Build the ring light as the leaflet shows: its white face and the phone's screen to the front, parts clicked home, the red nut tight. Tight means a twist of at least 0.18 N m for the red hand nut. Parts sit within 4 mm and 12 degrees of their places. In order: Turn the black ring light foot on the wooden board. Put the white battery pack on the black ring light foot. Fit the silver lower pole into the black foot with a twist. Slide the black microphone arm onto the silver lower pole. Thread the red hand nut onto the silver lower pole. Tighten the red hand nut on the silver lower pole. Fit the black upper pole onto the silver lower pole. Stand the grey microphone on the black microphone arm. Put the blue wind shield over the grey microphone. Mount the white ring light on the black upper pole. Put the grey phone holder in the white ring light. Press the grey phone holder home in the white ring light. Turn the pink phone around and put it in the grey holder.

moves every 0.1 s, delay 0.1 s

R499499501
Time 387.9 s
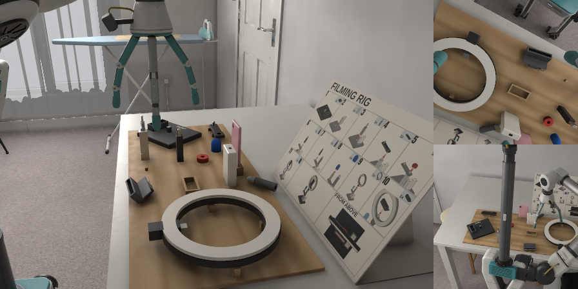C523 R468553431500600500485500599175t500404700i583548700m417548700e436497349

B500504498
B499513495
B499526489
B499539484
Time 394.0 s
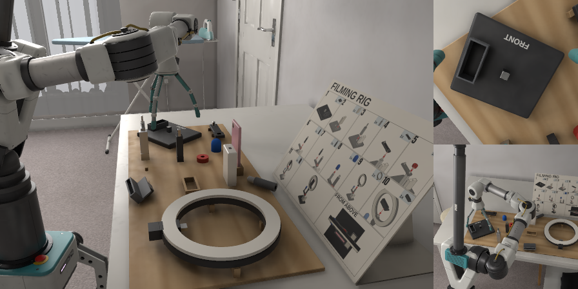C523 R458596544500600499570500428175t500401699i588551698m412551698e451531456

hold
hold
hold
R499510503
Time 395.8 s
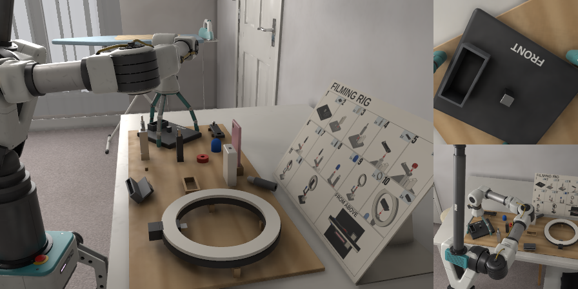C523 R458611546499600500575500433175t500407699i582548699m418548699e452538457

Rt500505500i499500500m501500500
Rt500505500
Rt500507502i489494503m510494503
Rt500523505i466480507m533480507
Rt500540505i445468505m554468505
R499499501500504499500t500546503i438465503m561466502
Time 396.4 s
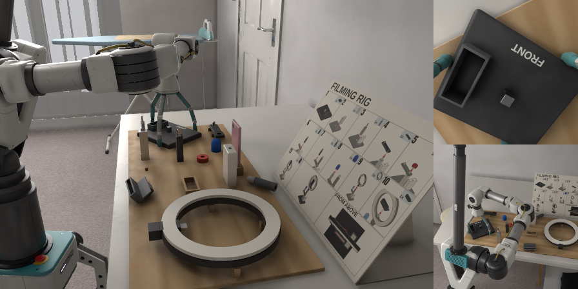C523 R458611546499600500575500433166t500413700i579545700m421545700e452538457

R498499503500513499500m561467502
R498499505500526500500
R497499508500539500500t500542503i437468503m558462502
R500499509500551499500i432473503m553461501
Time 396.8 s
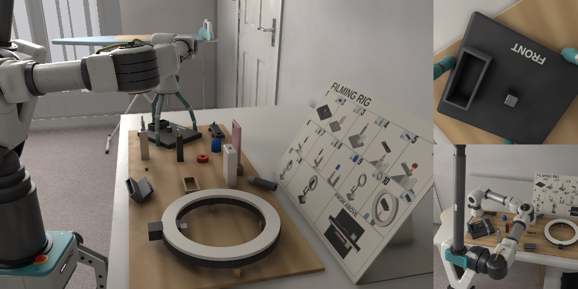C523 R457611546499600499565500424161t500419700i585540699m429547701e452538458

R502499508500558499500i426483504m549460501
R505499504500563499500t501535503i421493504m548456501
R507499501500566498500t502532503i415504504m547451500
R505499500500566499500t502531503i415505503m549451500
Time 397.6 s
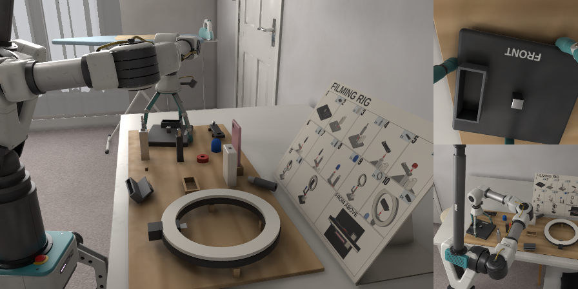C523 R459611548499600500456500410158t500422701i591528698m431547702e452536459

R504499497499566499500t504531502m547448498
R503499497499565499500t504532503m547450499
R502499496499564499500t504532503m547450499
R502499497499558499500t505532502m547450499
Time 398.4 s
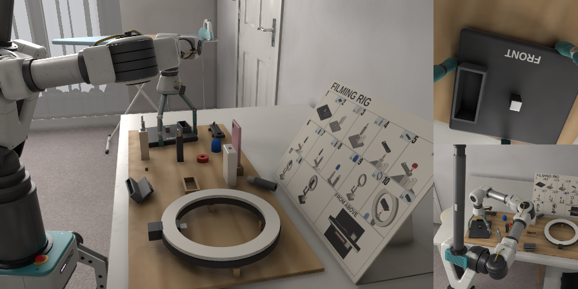C523 R460611546500600501400500495157t500422701i587531699m427542701e451532457

Rt505533503
Rt505533503
Rt505533503
Rt505533502
Rt505533502
Rt505533503
Rt505533503m547452500
Rt505533503
Rt505533502
R501499501t505533502
Rt505533503
Rt505533503
R500499501500509500500t505533502
R496499501500499500500t505533502
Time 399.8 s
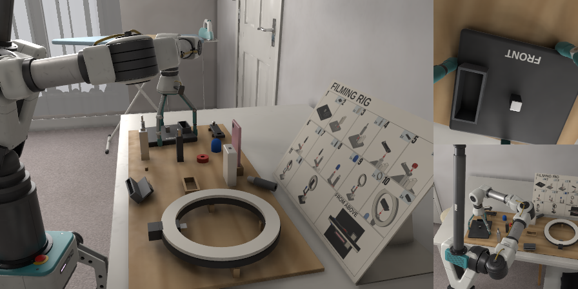C523 R460611546500600501400500497157t500422701i586531699m426542701e451532457

R493499501500489500500t505533503
R492499502499489500500t505533503m550455500
R493499504500495500500t505532502i422496499m553464501
Rt505532502i425492498m559471502
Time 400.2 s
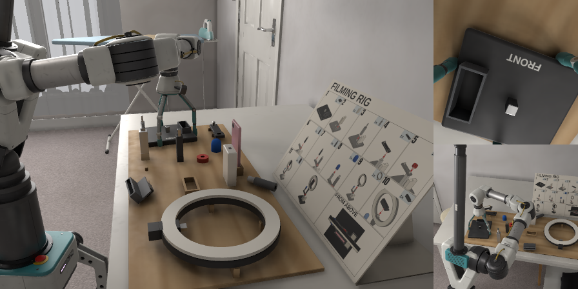C523 R460611544500600499401500484157t500422701i575541701m415532699e451532457

Rt504531503i429491499m562475504
Rt504529503i430490499m564476504
Rt504528502m564477503
Rt500496502i507504500m491504498
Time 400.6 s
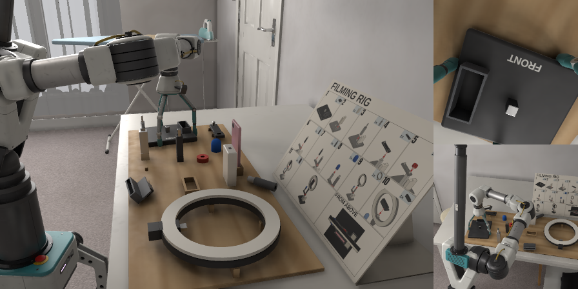C523 R460611544500600499401500484157t500422701i575541701m415534699e451532457

Rt500500503i506504500m489504498
Rt500502503i505506499m487503496
Rt500497501i504512497m490504496
Rt500493500i502516497m499502499
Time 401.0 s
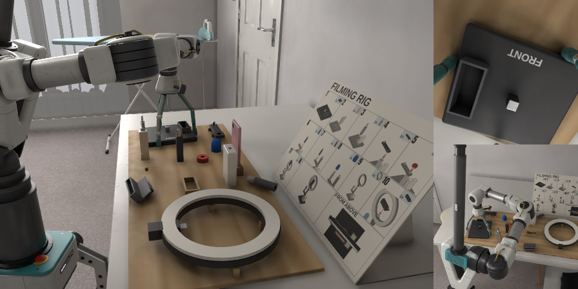C523 R460611546500600500401500485174t500418703i586544700m404537697e451532458

Rt500487497i500515498m502501501
Rt500480493m503500501
Rt500487495i496500502m502499501
Rt500500499i493490505
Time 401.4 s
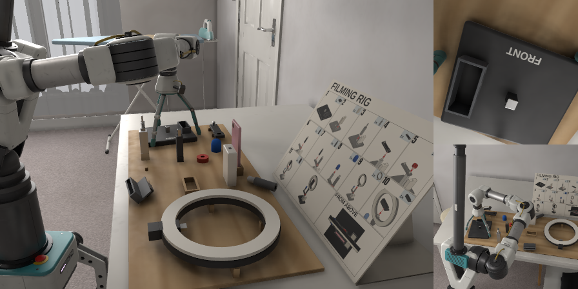C523 R459611546500600500401500485175t500399698i590559696m405539697e451532457

R498499501t500508503i493488505
hold
Rt500503501
hold
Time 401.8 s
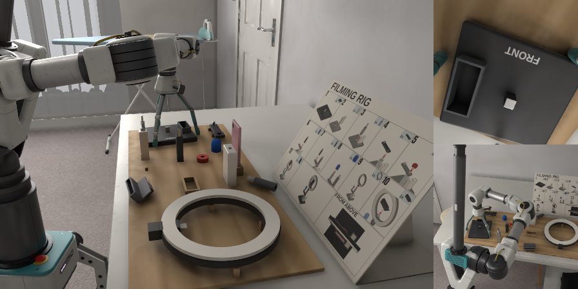C523 R459611546500600500401500485175t500405700i589549699m406538697e451532457

hold
R496497502500490500500
R493494502500482500500
R493487502500483500500
R496478501500490500500
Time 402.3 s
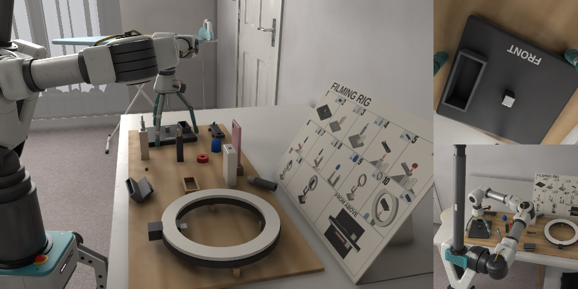C523 R457610546500600500404500474175t500406700i585547701m406538697e451532457

R499463499
R502451495t500498499m503506500
R510444481t500497499m504509500
R520446465500502500500t500496499m504509500
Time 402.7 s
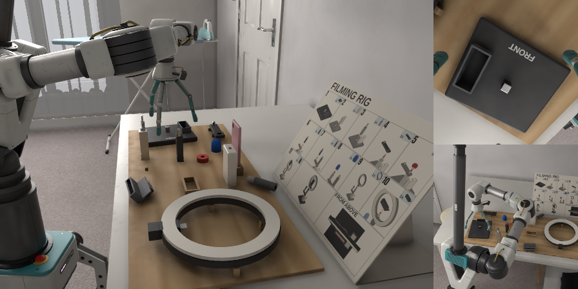C523 R458598545500600500405500468175t500404700i583546701m408542697e450528456

R529453449500503500500m502506500
R534462440500503500500t500499499m501504500e489485450
R537470436500503500500e488490450
R538475434499503500500
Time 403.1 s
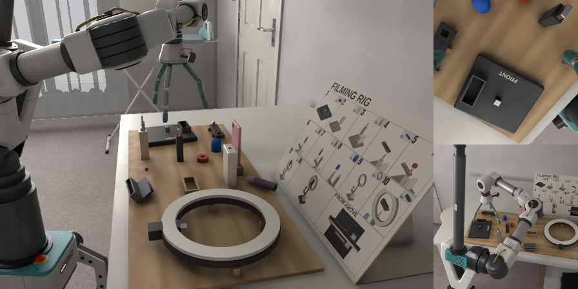C523 R467583528500600501404500471175t500401699i583546701m411551697e447521444

R539479432499504500500
R539483432499504500500
R540485431499504499500
R539487432499503499500
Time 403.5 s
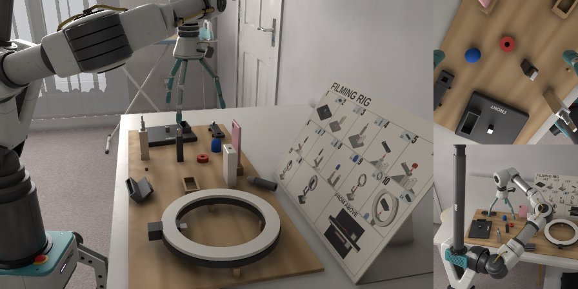C523 R481576506499600501403500475175t500401698i583546701m411551697e443519428

R540490431499504499500
R540495431499504500500
R539504432499504500500
R536514437
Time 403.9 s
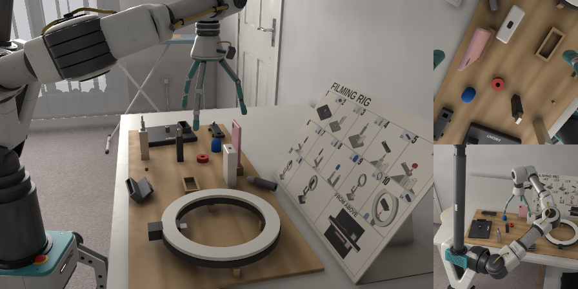C523 R494574482500600501402500479175t500401698i583546701m411551697e438520417

R526524453500502499500
R516530471
R507523488
R502512497
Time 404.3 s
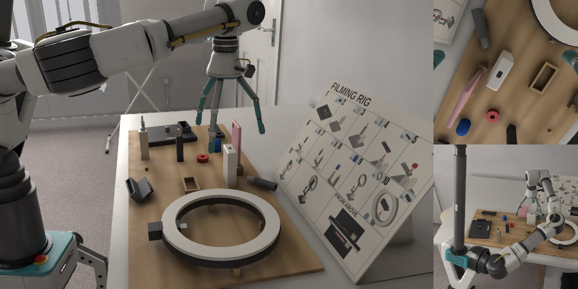C523 R503582467500600501402500481175t500401698i583546701m411551697e436525410

hold
R499500501499501500500
hold
R499499501
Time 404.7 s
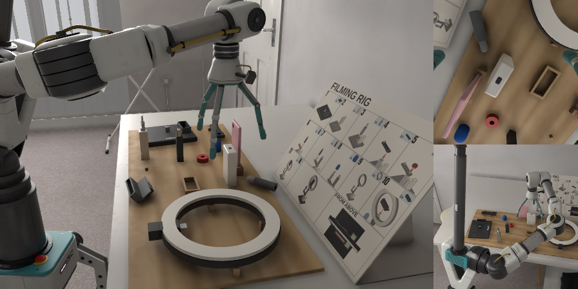C523 R504584466500600500402500482175t500401698i583546701m411551697e436527409

hold
hold
hold
R498498502
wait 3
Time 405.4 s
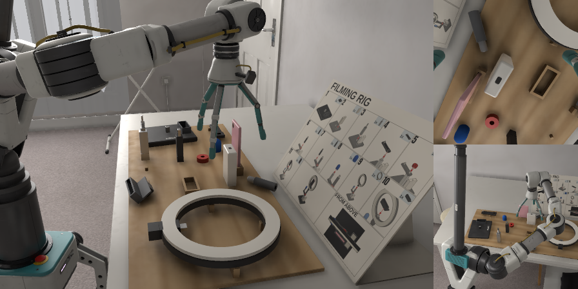C523 R503584467500600500402500482175t500401698i583546701m411551697e436527409

hold
Rt500508501i499501498m506497501
Rt500524506i485493504m516492505
Rt500526506i476488506m523487507
Rt500524504i477487506m523487506
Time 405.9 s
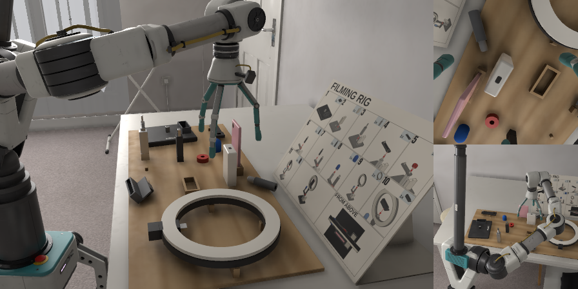C523 R503584467500600500402500482157t500419703i574542703m423545701e436527409

Rt500516500i477487503m523486504
Rt500512499i477486501m523486502
Rt500511499i477486501m523487501
Rt500511498i477487498m523487499
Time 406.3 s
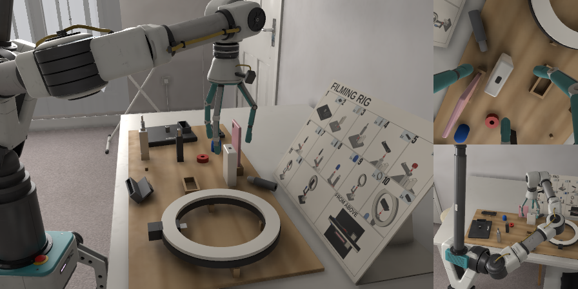C523 R503584467500600500402500482093t500442704i541524708m454526706e436527409

Rt500510497i481489497m523487497
Rt500509497i487493496m521488496
Rt500508498i490494496m516491495
Ri492495496m510494496
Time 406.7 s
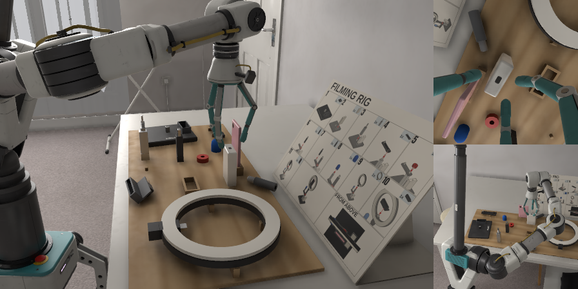C523 R503584467500600500402500482043t500456700i518510704m483510703e436527409

Ri493496496
hold
R498504501500499500500
R498515501500499499500
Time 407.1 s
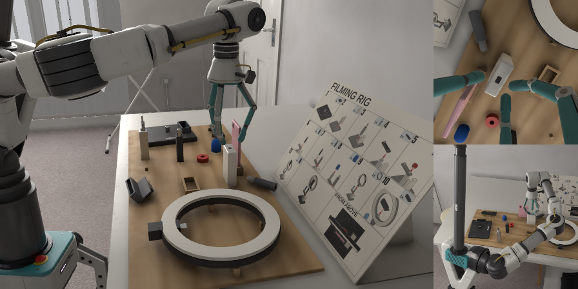C523 R503584467500600500402500482029t500460700i510506700m490506700e436527409

R498525501
R498530501e500513495
R499527501
R501519501
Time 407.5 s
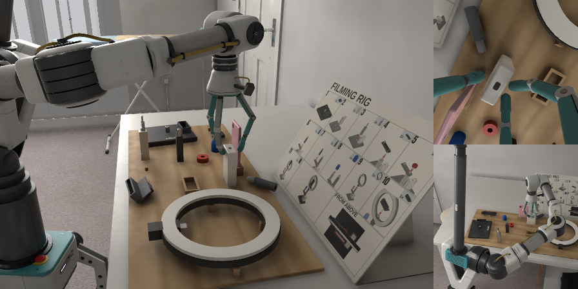C523 R503592467500600500402501481029t500460700i510506700m490506700e436530408

R502511502
hold
hold
hold
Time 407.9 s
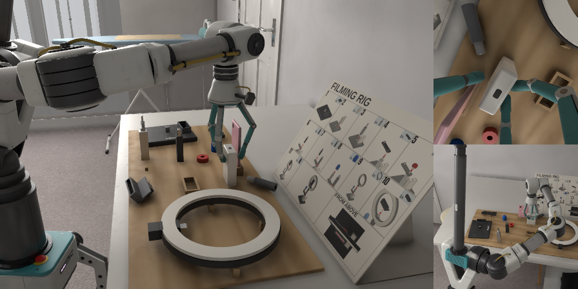C523 R504596467501600500402501481029t500460700i510506700m490506700e436531408

hold
Rt500506500i495497500m505497500
R499499501
Rt500506500i495497500m505497500
Rt500506500i496498500m504498500
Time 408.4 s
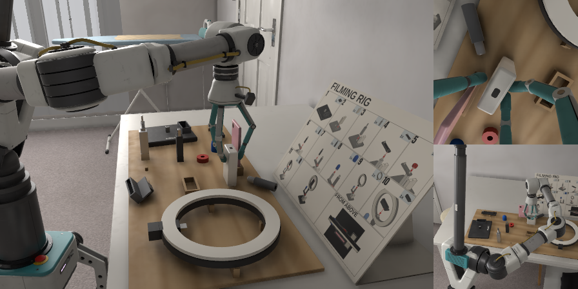C523 R504596467501600500402501481021t500465700i506504700m494504700e436531408

Rt500506499
Rt500502500i497498499m503498499
Rt500513496i482489491m518489491
Rt500526492i467481481m532481481
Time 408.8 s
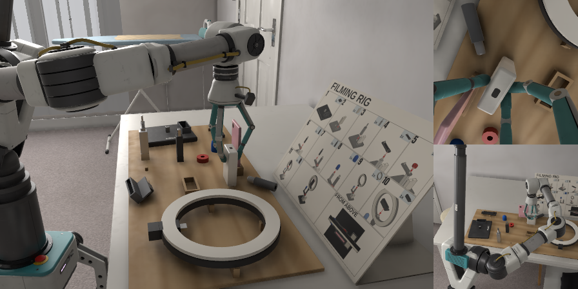C523 R504596467501600500402501481016t500469700i505503701m495503701e436532408

Rt500535487i458476472m542476472
R499497501
R499492501i459475472
R499485501t500532489
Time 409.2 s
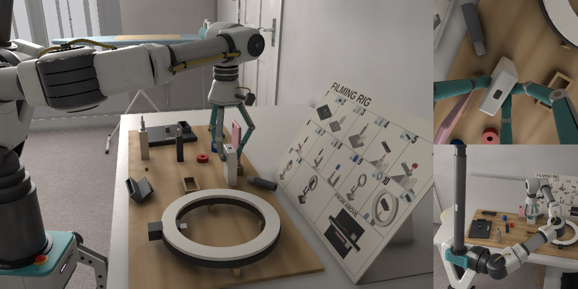C523 R504597467501600500402501481012t500473698i503503700m497503700e436532408

R499476501
R498466502
R497450506
R494437511500499500500
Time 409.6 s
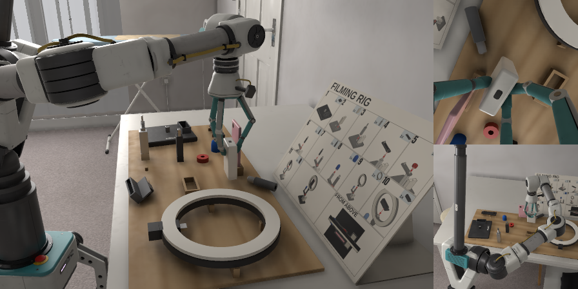C523 R504591467501600500402501481012t500473698i503503700m497503700e436529408

R489430523
R484433535500498500500
R478446550500497500500
R473461561499497500500e505471534
